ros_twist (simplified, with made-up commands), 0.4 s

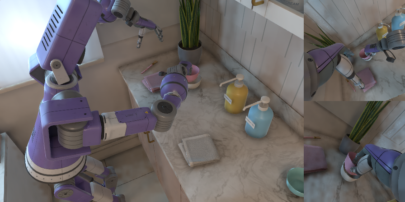R 619 165 117, 24 25 -94, 66 67 34, 0, tips 15 38 124, 21 55 125, 4 50 125, -12 53 122. L 470 229 335, 0 0 -100, -100 0 0, 96, tips 15 12 123, 21 -106 124, 4 -106 125, -13 -107 122. Camera 132 -775 983, 21 68 -70, 92 -38 -9

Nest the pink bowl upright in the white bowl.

right_twist: {linear: {x: 0.038, y: 0.010, z: -0.059}, angular: {x: 0.00, y: 0.00, z: 0.00}}
right_gripper: {position: 0.000}
right_thumb: {thumb_x: 0.000, thumb_y: 0.000, thumb_z: 0.000}
right_index: {index_x: 0.000, index_y: 0.000, index_z: 0.000}
right_middle: {middle_x: 0.000, middle_y: 0.000, middle_z: 0.000}
right_ring: {ring_x: 0.000, ring_y: 0.000, ring_z: 0.000}
left_twist: {linear: {x: 0.000, y: 0.000, z: 0.000}, angular: {x: 0.00, y: 0.00, z: 0.00}}
left_gripper: {position: 0.096}
left_thumb: {thumb_x: 0.000, thumb_y: 0.000, thumb_z: 0.000}
left_index: {index_x: 0.000, index_y: 0.000, index_z: 0.000}
left_middle: {middle_x: 0.000, middle_y: 0.000, middle_z: 0.000}
left_ring: {ring_x: 0.000, ring_y: 0.000, ring_z: 0.000}
